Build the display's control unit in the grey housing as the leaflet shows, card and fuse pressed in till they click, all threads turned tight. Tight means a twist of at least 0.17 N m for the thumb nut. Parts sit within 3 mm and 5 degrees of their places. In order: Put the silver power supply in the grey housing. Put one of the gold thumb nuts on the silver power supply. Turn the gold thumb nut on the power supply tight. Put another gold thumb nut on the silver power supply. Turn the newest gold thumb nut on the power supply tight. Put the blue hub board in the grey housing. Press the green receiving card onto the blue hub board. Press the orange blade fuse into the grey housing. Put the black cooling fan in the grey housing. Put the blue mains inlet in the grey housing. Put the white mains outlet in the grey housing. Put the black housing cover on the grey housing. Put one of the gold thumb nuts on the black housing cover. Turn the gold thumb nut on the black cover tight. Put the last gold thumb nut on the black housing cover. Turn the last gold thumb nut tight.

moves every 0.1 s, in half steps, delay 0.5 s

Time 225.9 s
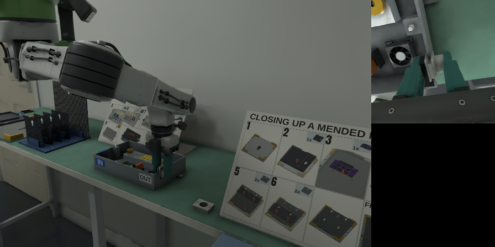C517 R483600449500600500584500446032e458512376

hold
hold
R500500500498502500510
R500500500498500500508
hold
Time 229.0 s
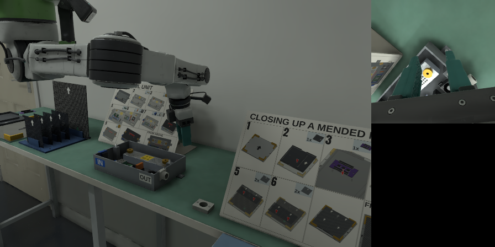C517 R502580473514598517527513404040e467508386

R539482543506532492500
R521490523
R506496506500504498500
hold
hold
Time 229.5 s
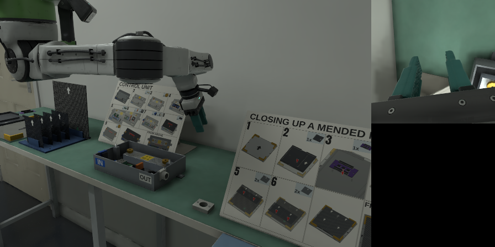C517 R518572492534592520466532411040e477507401

hold
hold
B501498500
B505493500
R500500500 B510486500
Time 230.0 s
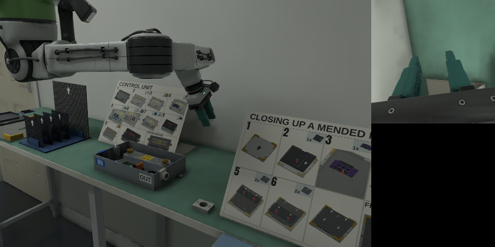C517 R523570497540590516455535418040e480506408

B515480500
B520473500
B525467500
B529462500
B531457500
B534454500
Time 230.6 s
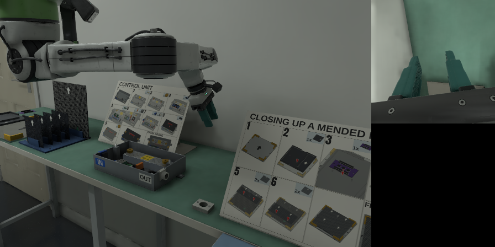C517 R527570495541590516455535418040e484506406

B536451500
B537450500
B537450500
B536451500
B534454500
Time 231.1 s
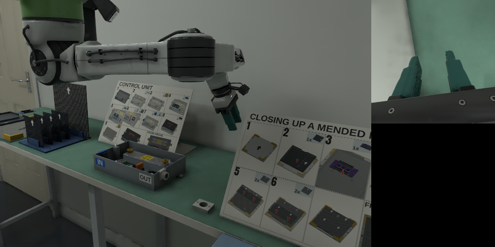C517 R548570485540590516455535418040e506506395

B532457500
B529460500
B525465499
B521472500
B516479500
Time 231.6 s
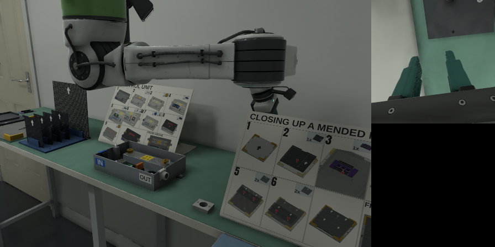C517 R579570469540590516455535418040e537506380

B511485500
B506492500
hold
hold
hold
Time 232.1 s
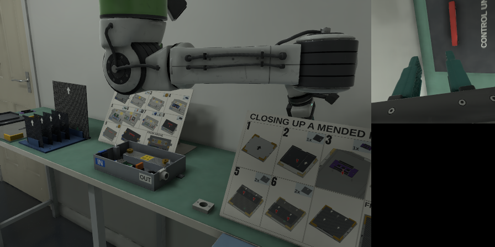C517 R602570458540590516455535418040e559506369

hold
hold
R498520498488502500500
R498544494474506503500
R496558490460508503500
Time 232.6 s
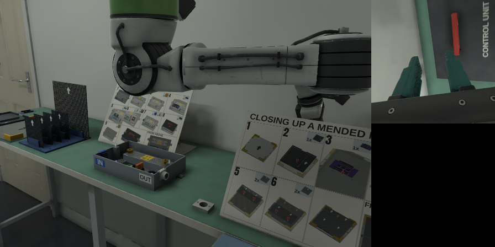C517 R607570456540590516455535418040e564506366

R496558486452510502500
R496550492460510501500
R498538494472506501500
R498520494486502500500
hold
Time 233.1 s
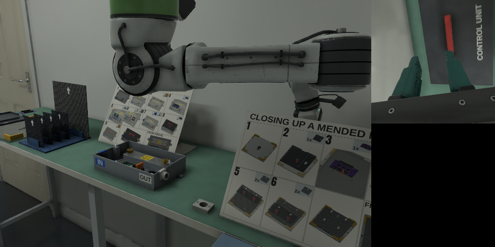C517 R606576455539592503452524416040e566506371

R500500500
hold
hold
hold
hold
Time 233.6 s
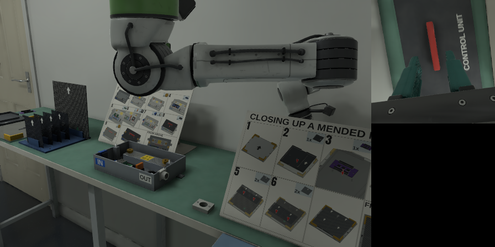C517 R606587453538590477447501415040e570507389

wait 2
R500500498
hold
R500500500
hold
R502502500
R514518492
R525538483500502502500
R525552483
R520556489500500502500
R510552494
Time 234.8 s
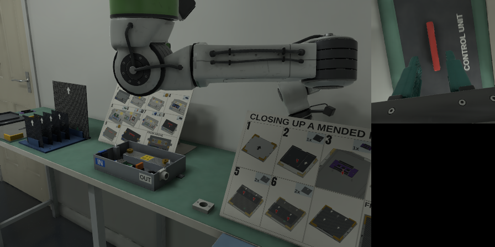C517 R606587453538590477447501415040e570507389

R504542496
R502530500
R500520500
R498510500
hold
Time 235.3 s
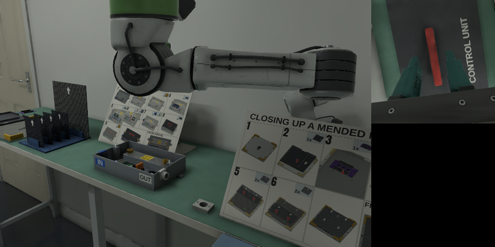C517 R611597450536590477447500415040e571514389

hold
R500498500500500500461
hold
hold
R500500498
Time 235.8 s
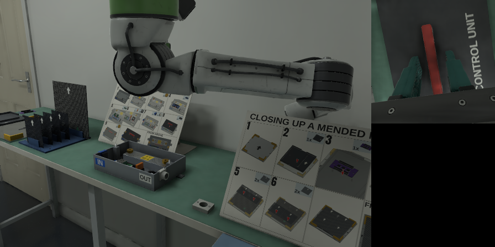C517 R611605449536590477447500415040e570519390

hold
R500500500
hold
hold
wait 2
R500486500
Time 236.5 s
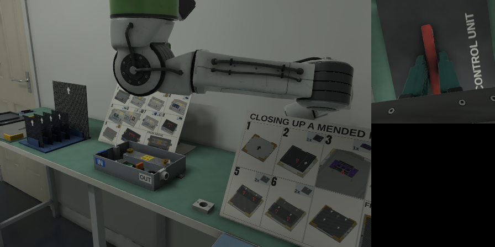C517 R612605449536590477447500415016e570519390

R500472500
R500450498
R498432500
R498410502
R492396502
R486388504
R480386507
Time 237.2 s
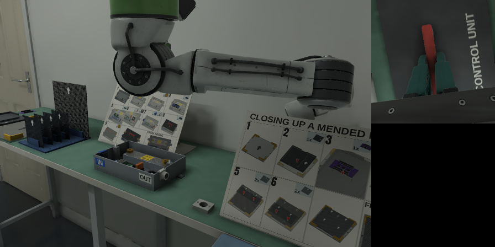C517 R612603449536590477447500415014e570517389

R476384509
R476384509
R484384507
R494386500498502500500
R506386488
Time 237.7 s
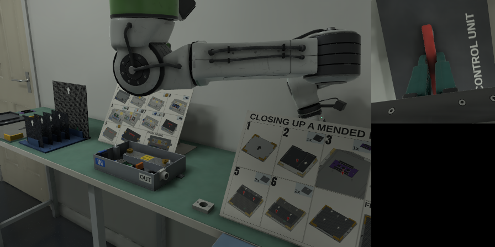C517 R610579450536590477447500415014e570503386

R513392472
R512404446
R506418428
R502438430
R500460448
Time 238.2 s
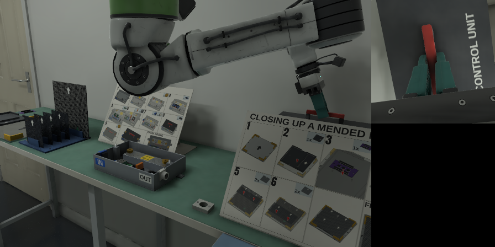C517 R605548451536590477447499415014e566485385

R499480472
hold
hold
R500498500
hold
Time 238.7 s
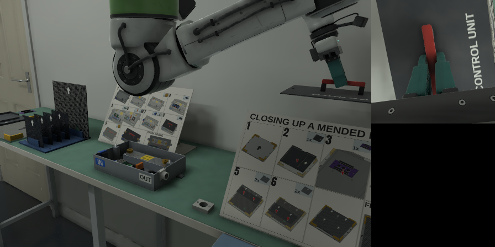C517 R608525437536590477446499416014e558473374

B499501500
B496505500
B493509500
B490513500
B486516500
B483519500
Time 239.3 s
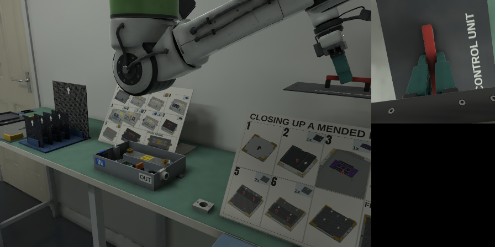C517 R608522434536590476446499416014e556472371

B481523500
B479527499
B476529499
B473532500
B471535500
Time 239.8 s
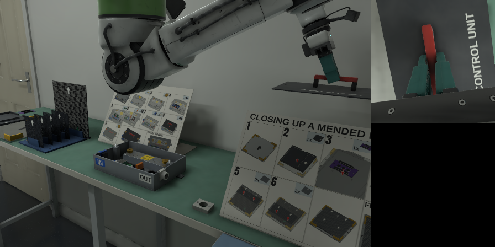C517 R599522437536590476446499416014e549472374

B470537500
B468539500
B467540500
B466542500
B464543499
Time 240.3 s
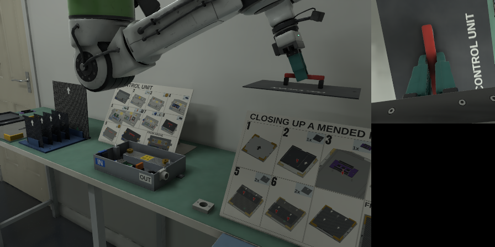C517 R580522445536590476446499416014e531472382

B463544499
B463545500
B464545500
B464544500
B464543500
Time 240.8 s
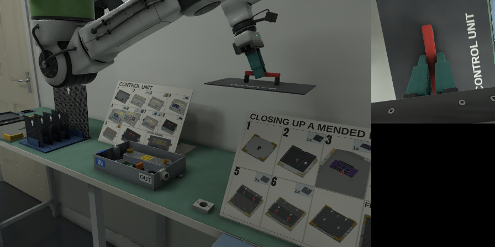C517 R554523457536590476446499416014e505472393

B464543499
B465543499
B467541500
B468538500
B469537500
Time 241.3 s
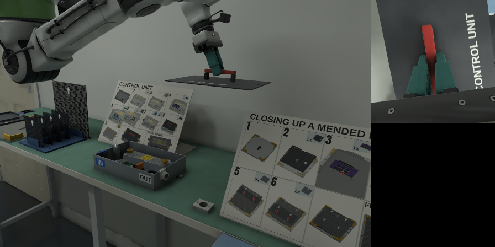C517 R524522470536590476446499416014e475472406

B471535500
B474532500
B476529500
B478526499
B481523499
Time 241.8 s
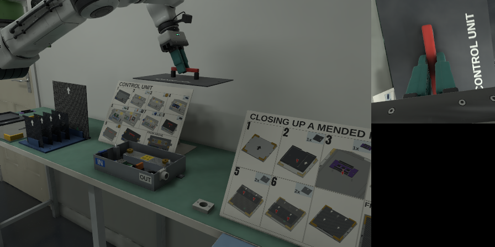C517 R497522481536590476446499416014e448472418

B484520500
B487516500
B490513500
B492509500
B495505500
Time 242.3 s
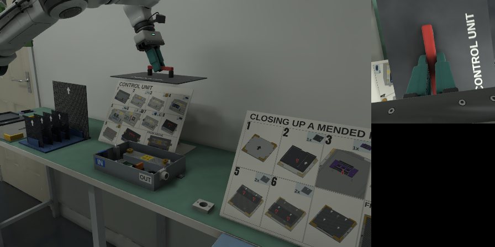C517 R477522489536590476446499416014e427472426

hold
hold
hold
R494526494
R492560486
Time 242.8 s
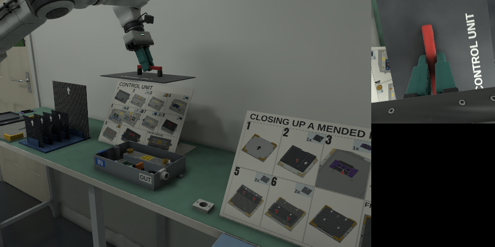C517 R468522494536590476446499416014e417472431

R491588478
R487600474
R487608472
R487608474
R487608474
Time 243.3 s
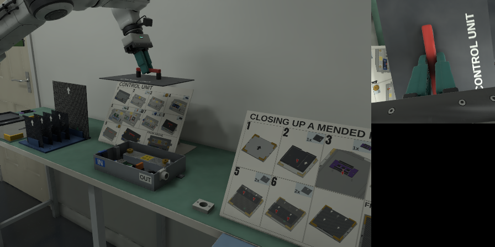C517 R467527493536590476446499416014e416473430

R487608474
R487602474
R489590478
R491572484
R494556490
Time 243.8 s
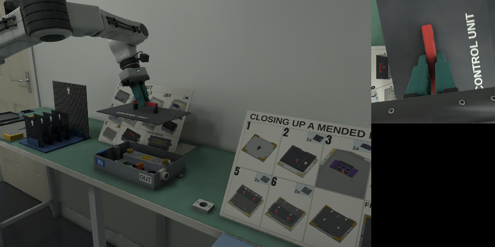C517 R465556486536590476446499416014e418486423

R496538496
R498522498
R498508500
R500500500
hold
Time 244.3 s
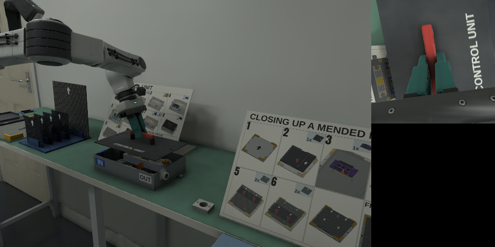C517 R462581480536590476446499416014e420500419

hold
hold
hold
hold
hold
hold
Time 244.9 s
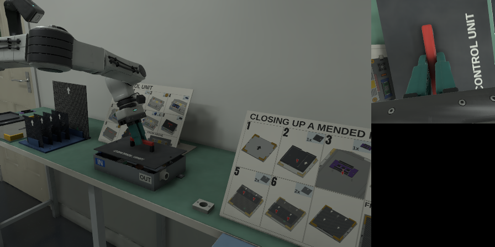C517 R462586480536590476446499416014e420504419

R498496500
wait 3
R500500500
R500504500
R500508500
R500508500
R500508500
R500508500
R500512500
R500498500
hold
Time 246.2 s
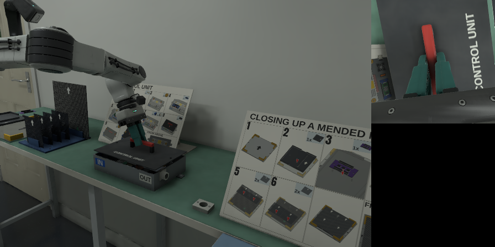C517 R462587480536590476446499416014e420505419

hold
hold
hold
hold
R498494500
R498490500
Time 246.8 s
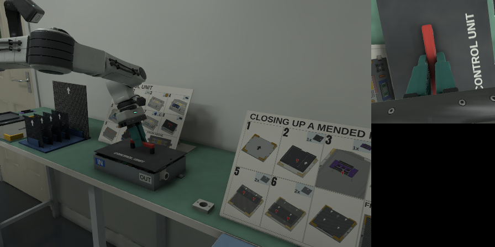C517 R462588480536590476446499416014e420505419

hold
R500494500
hold
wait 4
R498496500498500498500
hold
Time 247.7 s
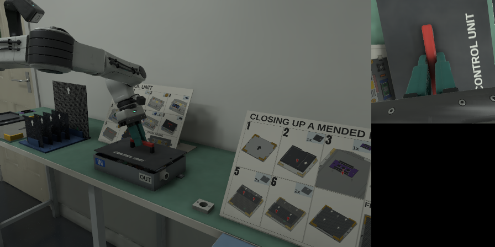C517 R462587480536590476446499416014e420505419

R500500500
R500506500
R500508500
R500508500
R500512500
R500498500
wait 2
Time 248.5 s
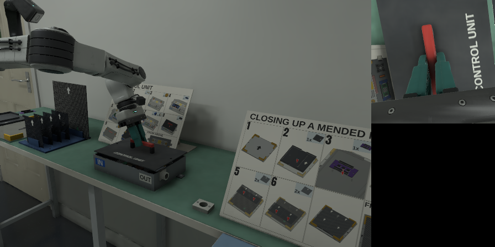C517 R462588480536590475446499416014e421505420

hold
hold
hold
R500494500
R500490500
R500490500
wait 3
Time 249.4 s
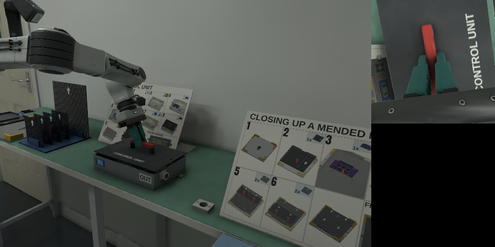C517 R462588480536590475446499416014e421505420

hold
R498496500
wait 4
R500498498
R500500498
R500506500
R500508500
R500508500
R500512500
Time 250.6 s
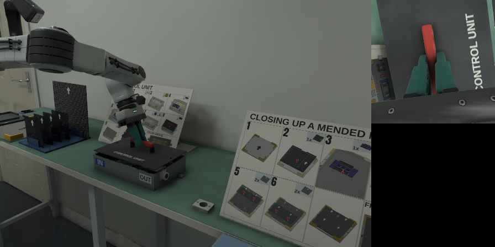C517 R462587480536590475446499416014e420505420

R500498500
hold
hold
hold
hold
hold
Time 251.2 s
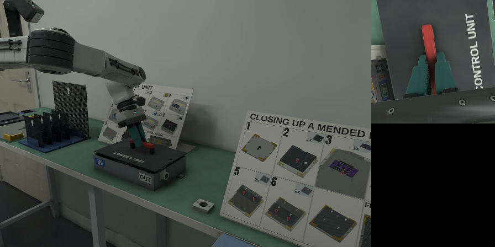C517 R462588480536590475446499416014e421505420

hold
R500494500
R498490500
R496490502498498500500
R492494504
R492498504
hold
R498498502
R498502502
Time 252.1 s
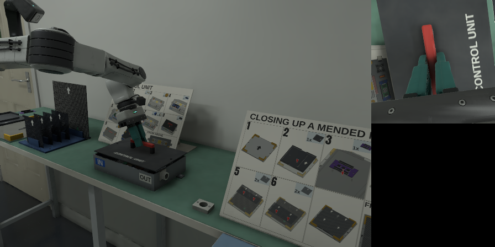C517 R462587480536590475446499416014e420505420

R500506500
R500506500
R500506500
R498506500
R498506500
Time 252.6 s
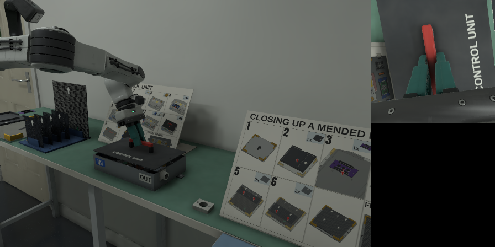C517 R461587480536590475446498416014e421505420

R500506500
R500504500
hold
hold
R500502500500500500510
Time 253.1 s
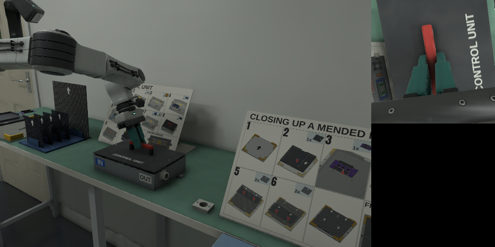C517 R461590480536590475446498416014e421506421

R500502500500500500507
hold
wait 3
R500494500
R498486500
R498476500
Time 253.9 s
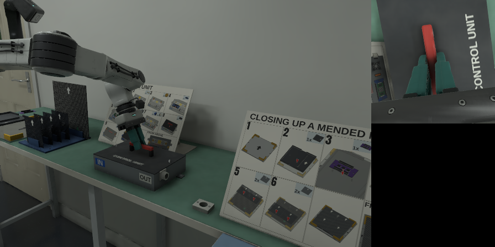C517 R461591480536590475446498416015e421507421

R500468500
R500468500
R500470498
R500480498
R500490500
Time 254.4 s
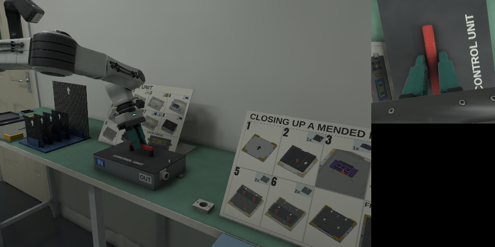C517 R461590481536590475446498416021e421506421

hold
hold
hold
Re502482510
Re503462516
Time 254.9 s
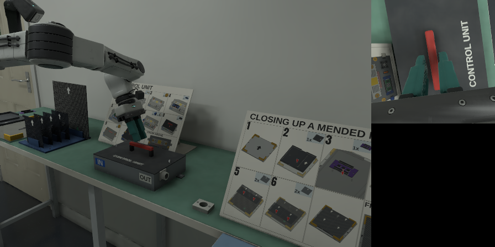C517 R461582480536590475446498416021e420502420

Re503446526
Re501440530
Re501442534
Re499446534
hold
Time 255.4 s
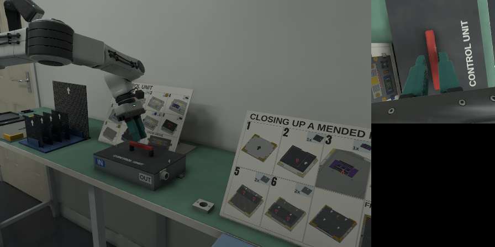C517 R461582480536590475446498416021e420500420

R498500500500500500500
hold
hold
R488472514500498500530e498498494
R477442531502494500500e492490486
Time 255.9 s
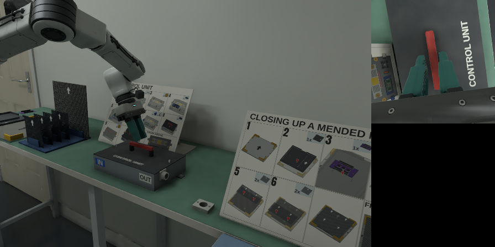C517 R461582481537590475446498416021e421485428

R469418543506490500500e487492478
R466408551510486500500e487504470
R462402555514482500500e485496472
R460404561520480499500e485496474
R456410571526478501500e491508478
R453424582528476503500e500514492
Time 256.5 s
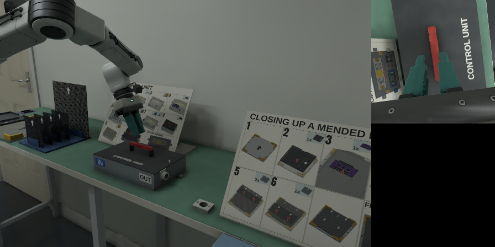C517 R459576484537590476448499414021e420483427

R447446596526476503500e512512514
R443470606524476505500e523512537
R441492610516474505500
R443508610510476504500
R445518610506478502500
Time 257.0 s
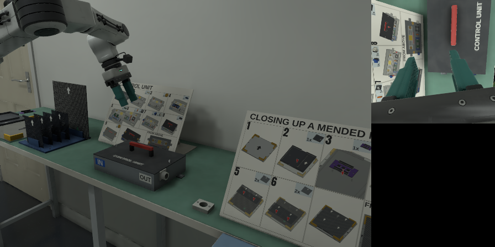C517 R448551500540592497463513408051e416483420

R445520608504478502500
R445520608504476500500
R445518608504476500500
R445520606502478500500
R445520604498480498500
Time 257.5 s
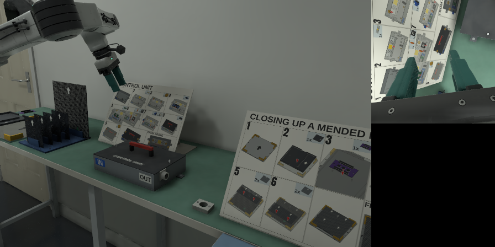C517 R433544528534591522484529406051e423486433

R447520602492482492500
R449520602484484487500
R453528600479486483500
R459540593477488481500
R469562581477490481500
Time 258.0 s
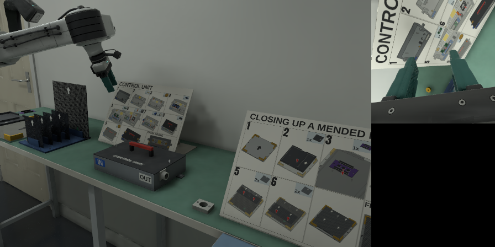C517 R419550557528591531504531405051e429490461

R480582567481490481500
R494598548487490484500
R503606532492490490500
R507592520496492496500
R506566512500494498500
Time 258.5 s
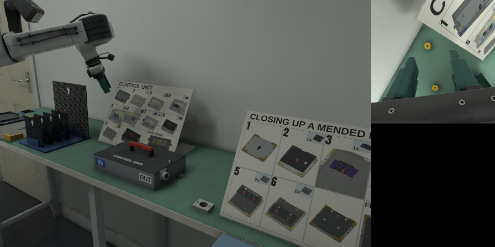C517 R406558584535591521521514403051e422490499

R504534504
hold
hold
hold
hold
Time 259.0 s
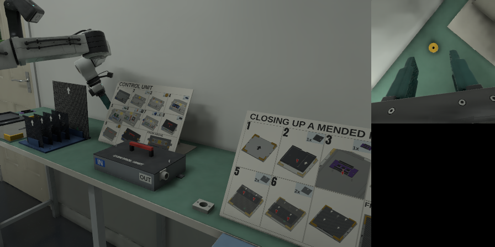C517 R403582597544589513530500405051e413503519

R520520505500500502500
R536544511498500504500
R538564509498500504500
R528570509500500504500
R518564505500500504500
